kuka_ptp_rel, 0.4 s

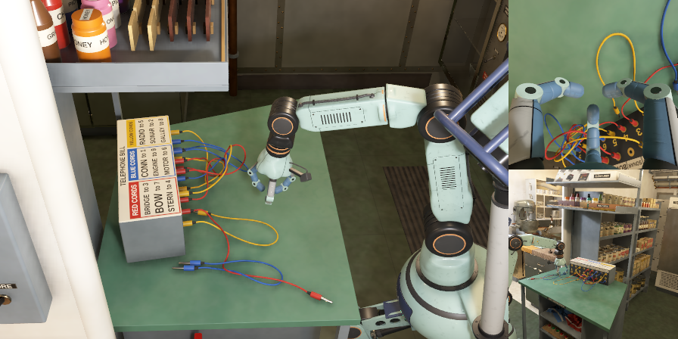R joints 11 -3 96 3 68 -36, 440 -74 101, 12 -1 -99, 91 41 10, 28, tips 0 -22 133, 19 11 133, -19 11 133. Torso joints 82. Base. Camera 534 1001 1112, -4 -76 -65, -100 4 2

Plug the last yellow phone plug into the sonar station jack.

PTP_REL {A1 -0.62, A2 14.64, A3 -20.75, A4 -0.83, A5 9.23, A6 1.10}
GRIP(28.1)
